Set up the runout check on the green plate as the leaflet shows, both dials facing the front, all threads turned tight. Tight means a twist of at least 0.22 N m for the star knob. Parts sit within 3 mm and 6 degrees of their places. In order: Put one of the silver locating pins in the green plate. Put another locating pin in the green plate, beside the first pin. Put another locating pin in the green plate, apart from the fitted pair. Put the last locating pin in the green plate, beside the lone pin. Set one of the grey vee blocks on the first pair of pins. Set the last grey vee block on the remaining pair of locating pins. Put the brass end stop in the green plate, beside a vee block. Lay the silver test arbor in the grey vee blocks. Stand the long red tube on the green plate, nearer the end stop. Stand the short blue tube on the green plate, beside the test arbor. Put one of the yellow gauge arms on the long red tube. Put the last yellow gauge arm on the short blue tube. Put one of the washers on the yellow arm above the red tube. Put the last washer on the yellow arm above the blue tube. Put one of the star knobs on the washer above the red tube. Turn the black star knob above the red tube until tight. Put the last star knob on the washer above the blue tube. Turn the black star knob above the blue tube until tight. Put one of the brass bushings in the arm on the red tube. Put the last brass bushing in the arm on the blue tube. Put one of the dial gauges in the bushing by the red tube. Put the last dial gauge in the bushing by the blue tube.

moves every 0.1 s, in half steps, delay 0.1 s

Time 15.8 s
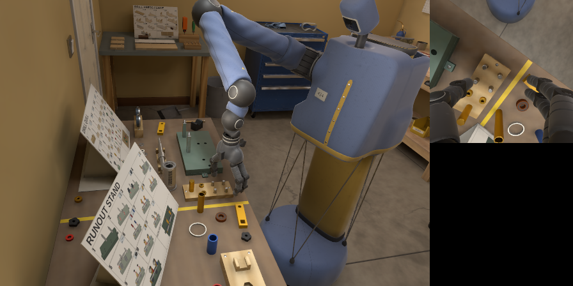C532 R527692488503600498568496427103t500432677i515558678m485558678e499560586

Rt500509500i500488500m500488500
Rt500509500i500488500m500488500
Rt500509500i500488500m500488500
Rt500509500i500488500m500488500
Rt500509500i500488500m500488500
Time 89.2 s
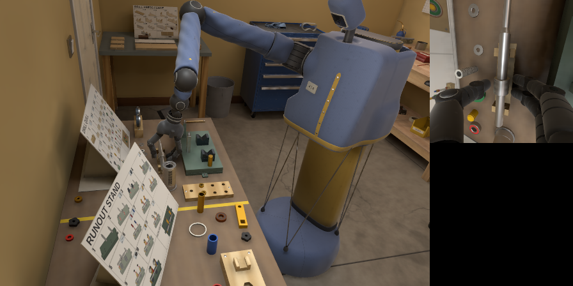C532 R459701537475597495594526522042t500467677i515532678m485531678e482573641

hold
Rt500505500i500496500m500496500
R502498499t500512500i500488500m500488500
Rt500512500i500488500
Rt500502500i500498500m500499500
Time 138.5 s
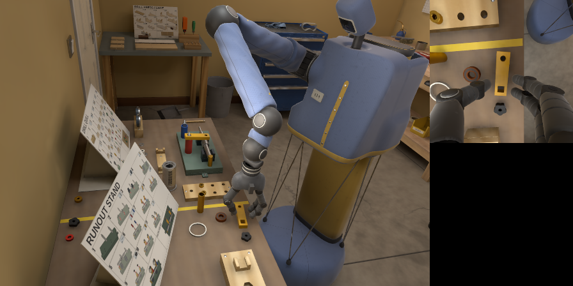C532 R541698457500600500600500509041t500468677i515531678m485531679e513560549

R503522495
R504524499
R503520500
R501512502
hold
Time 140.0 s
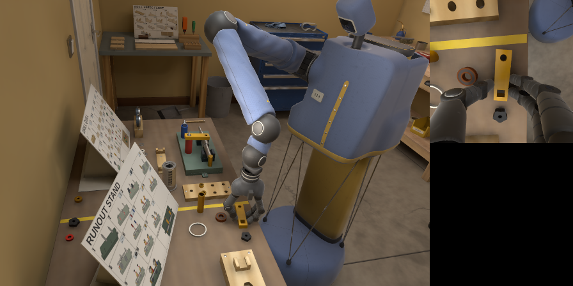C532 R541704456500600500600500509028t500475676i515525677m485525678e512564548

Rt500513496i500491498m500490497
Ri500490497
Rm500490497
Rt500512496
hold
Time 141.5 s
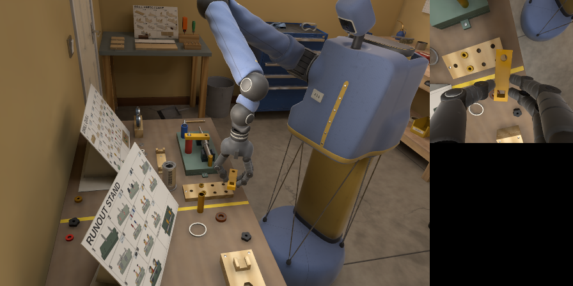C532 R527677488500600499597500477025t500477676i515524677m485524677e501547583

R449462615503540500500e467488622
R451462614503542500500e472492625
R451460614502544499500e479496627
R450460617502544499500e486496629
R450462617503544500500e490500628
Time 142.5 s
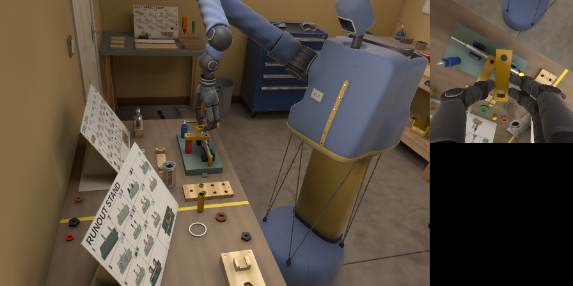C532 R499660548500600498555498416025t500477676i515524677m485524677e496547655

R449502618503538500500e511542616
R451512614503536500500e514548610
R455522603503532500500e512550595
R462530587503524500500e510548577
R474538560503516500500e503542552
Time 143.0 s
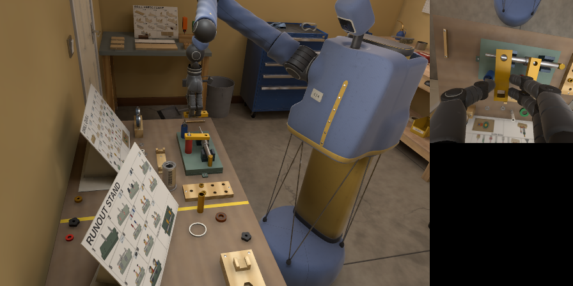C532 R485666578500600498526498403025t500477676i515524677m485524677e500559683

R485544533503510500500e496534524
R496536514
R501516504
hold
hold
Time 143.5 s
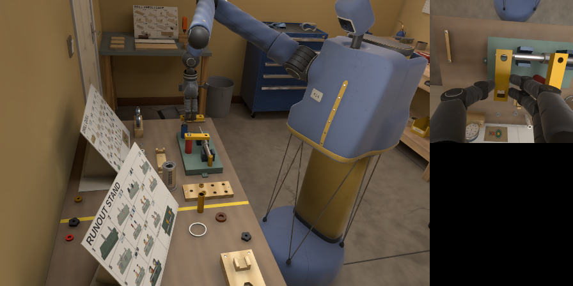C532 R484672581500600499523499403025t500477676i515524677m485524677e499564686

hold
R503498500
R504502502503500500500
R506514501505500503500
R507524497506500508500
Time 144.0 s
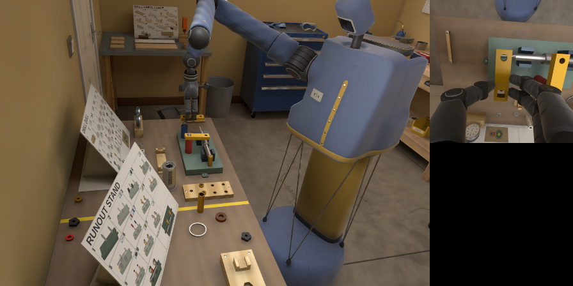C532 R484674582499600501523501403025t500477676i515524677m485524677e498564685

R507520497503500507500
R504510499
R501502502
hold
R500498500
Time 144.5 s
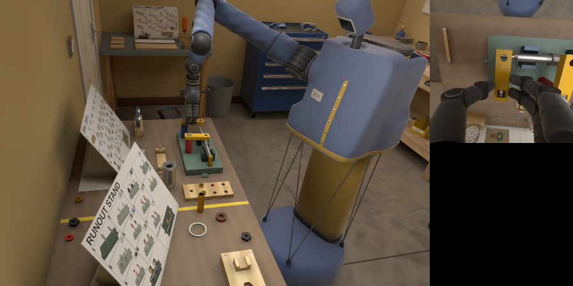C532 R484677581496600503523503403025t500477676i515524677m485524677e497564683

R500498500
R500500500497500497500
R502504499498500494500
R503510500498500494500
R502514499496500495500
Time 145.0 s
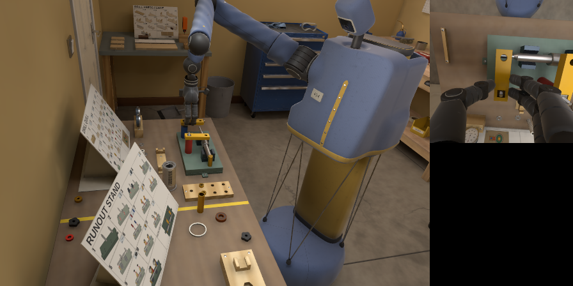C532 R484679581499600501523501403025t500477676i515524677m485524677e497566684

R503508500
hold
R503496500
hold
Rt500509497i500492498m500492498
Rt500503499i500497499m500497499
Rt500499500i500501500m500501500
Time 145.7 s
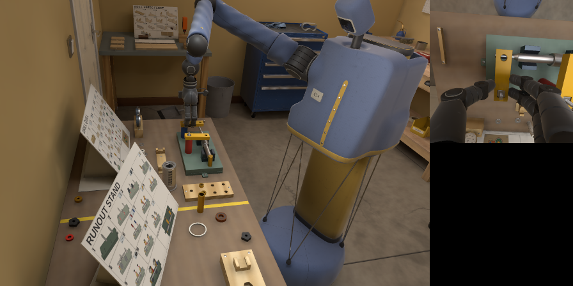C532 R484681582500600500523500403025t500476676i515524677m485524677e497568685

Rt500498500i500502500m500502500
Rt500498500i500502500m500502500
hold
R502494499m500501500
R503478497t500498500m500501500e504490502
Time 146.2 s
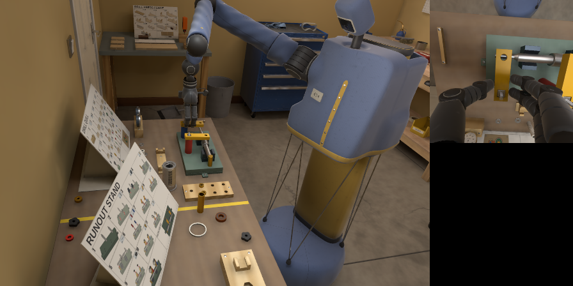C532 R483680582501600500523500403031t500474676i515527677m485527678e497568685

R504460499t500497500i500501500m500501500e510482502
R504450499m500501500
R503454500t500498501
R502470499
Ri500501500
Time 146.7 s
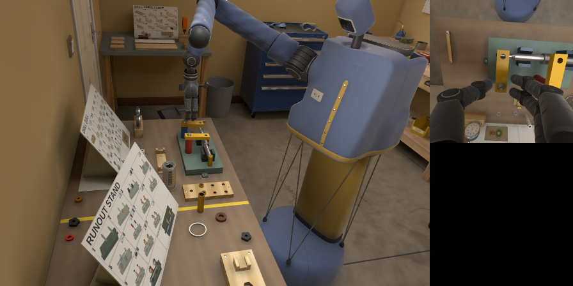C532 R484670581500600499523499403035t500470677i515528678m485528678e499563687

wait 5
R504496499
hold
hold
hold
Rt500497501i500503502m500504502
Rt500482505i500518505m500519505
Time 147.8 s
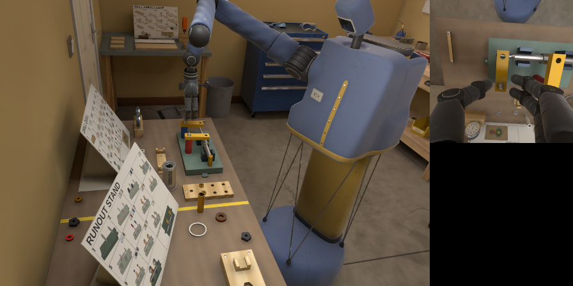C532 R484670581501600500523500403036t500470677i515529678m485528678e499563686

Rt500464506i500534505m500537505
Rt500450500i500550500m500552499
Rt500458495i500544495
Rm500526494
Rt500488496m500511497
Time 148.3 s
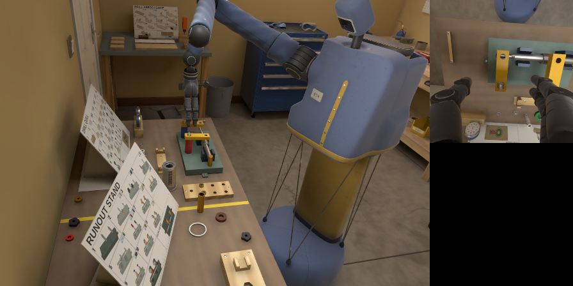C532 R484670581501600500523500403146t500415679i515584680m485583680e499563686

Rt500495498i500504499
Rt500498499
R499480498t500508500i500491500m500491500
R492452493500504500500t500512500i500488500m500488500
R474446480500516500500t500511499i500489499m500489499e502474480
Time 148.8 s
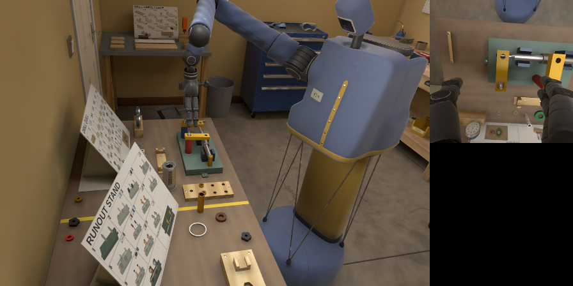C532 R483668581501600500522500403148t500413677i515584679m485584679e500562686

R449468462501532502500t500509499i500490499m500490499e489476455
R427496451501544502500t500507500i500489500m500489500e478490441
R422520447501550502500t500506500i500488500m500488500e471506436
R424534451501552502500t500506500i500487500m500488500e470514437
R426538452500554503500t500507500i500488500m500488500e468520438
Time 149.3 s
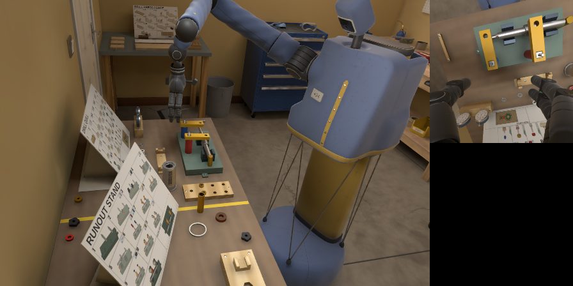C532 R466665570501600501487501401116t500427677i515566678m485566678e495559670

R426538452498556504500t500508500i500488500m500488500e470524440
R427538451498554504500t500509500i500488500m500488500e471526439
R428542452498552504500t500509500i500488497m500488497e471532436
R428546452500548503500t500509500i500488491m500488492e472534433
R436554459500538503500t500509500i500487485m500487486e474540439
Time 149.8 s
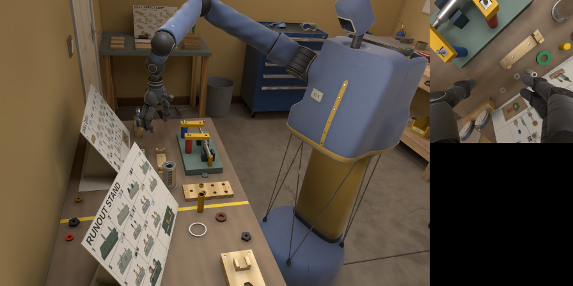C532 R446677557501600501441501419084t500440677i515546676m485547676e487564652

R451562468498528504500t500510500i500488486m500488486e477544452
R471564480498518504500t500511495i500489491m500489490
R488558492t500512490i500490497m500490496
R500542500t500512485i500494499
R503518500t500513487i500495500m500495500
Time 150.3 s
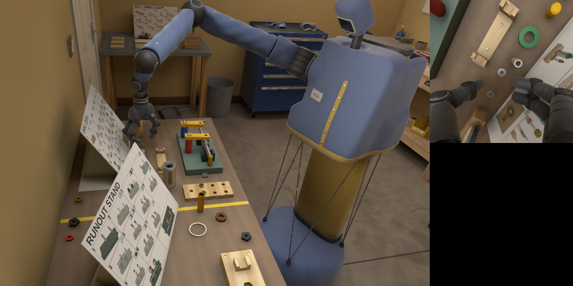C532 R436693551501600501427501432047t500458669i515528660m485528660e483573644

Rt500510492
Rt500507497
Rt500505500
Rt500504500
Rt500503500
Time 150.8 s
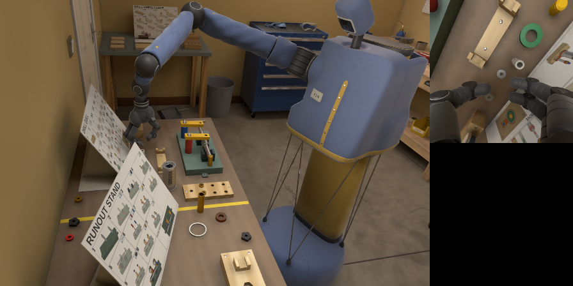C532 R436694551500600500427500431030t500472659i515524660m485525660e483574644

hold
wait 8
R504504499
R504514499
R504524499
R502532499e494516489
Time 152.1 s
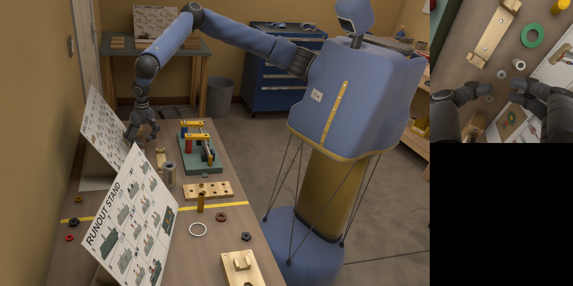C532 R436697551500600500427500431028t500474659i515524660m485525660e482576644

R502534499
R504536499
R503536500
R503534500
R503522500
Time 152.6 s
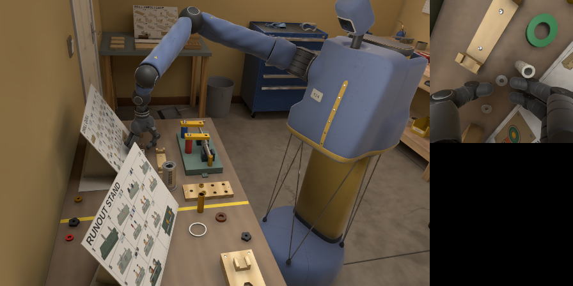C532 R436707551500600500427500431028t500474659i515524660m485525660e481581642

R503512500
hold
Ri500501500
Rt500504500i500496500m500496500
Rm500495500
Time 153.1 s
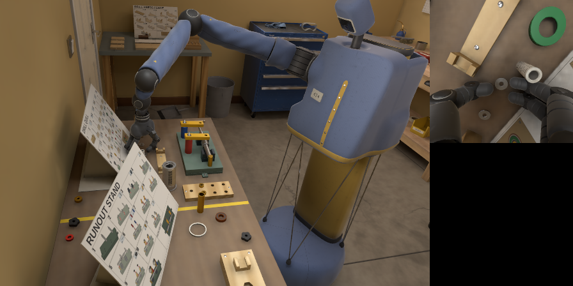C532 R436710551500600500427500432027t500474659i515524660m485524660e480582642

Rt500504500i500495500m500495500
Rt500503500i500496500m500495500
Rt500503500i500496500m500495500
Rt500503500i500496500m500495500
Rt500499500i500500501m500495500
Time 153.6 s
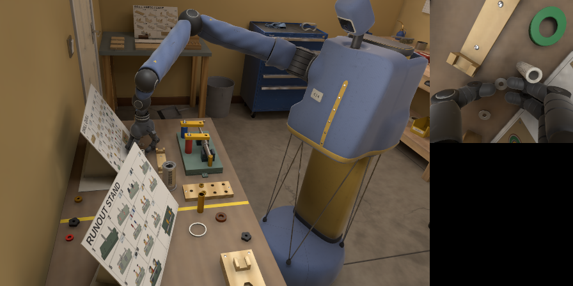C532 R436710551500600500427500431016t500479659i515518660m485516660e480582642

Rm500495500
Rm500495500
Ri500501500m500495500
Rm500495500
Rt500503500i500498500m500500499
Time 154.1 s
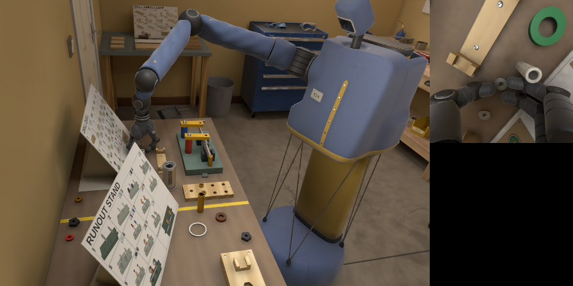C532 R436710551500600500427500432013t500478658i515518660m485509660e480582642

Rt500505499i500497499m500500499
hold
Ri500496499
hold
Ri500496499
R503496500
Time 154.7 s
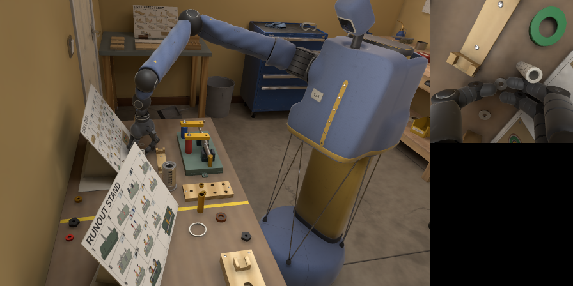C532 R436710551500600500427500432010t500480658i515518660m485508659e480582642

R503476500
R503452500e506478501
R504422499e510462500
R510406500e512458503
R532404498e513462513
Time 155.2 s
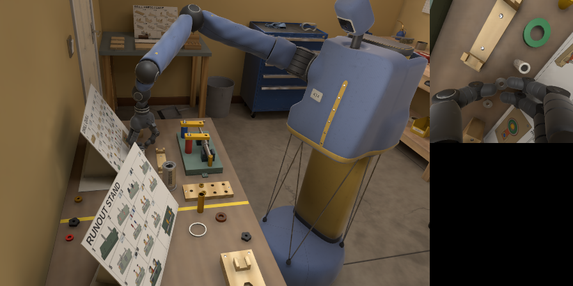C532 R437693551499600500427499431010t500481658i515518660m485508659e483574645

R558414499e515464522
R581428499e514466524
R593438497e514472527
R598442498e513476523
R598446498e513478523
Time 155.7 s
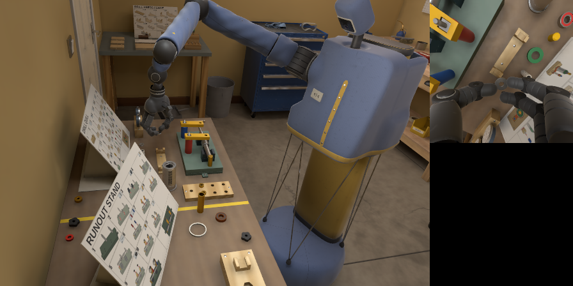C532 R457677551499600499427499431010t500481658i515518660m485508659e487564653

R600446499499500498500e516472520
R601452498e524452514
R598468498e519460505
R590490497e508482501
R560520498i500494498m500499500
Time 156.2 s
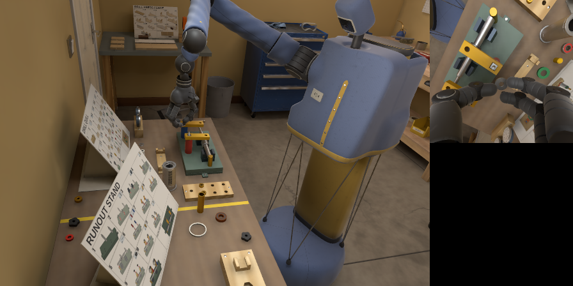C532 R482667550498600499427498431010t500481658i515518660m485508659e492554656

R527540499
R507532499
R503510500
hold
hold
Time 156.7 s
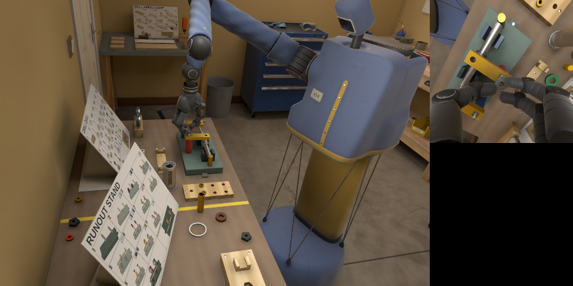C532 R485673550500600499427499431009t500481658i515518661m485507659e491557656

R505498496496500508500
R503502495493500513500
R505504496493500511500
R504502499
R503504500
